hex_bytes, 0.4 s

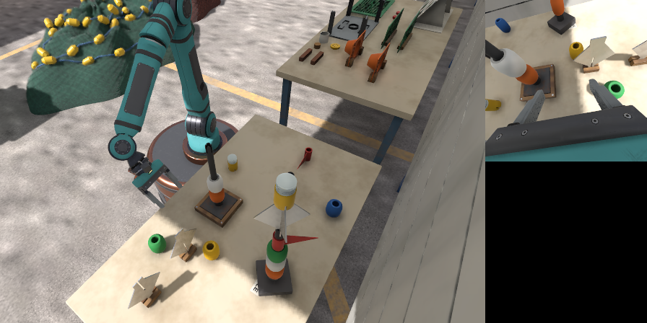R -284 808 558, 60 72 -35, -51 0 -86, 86. Camera 981, -3 75 66, 100 4 0

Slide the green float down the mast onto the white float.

5AABC989D7038008E4385
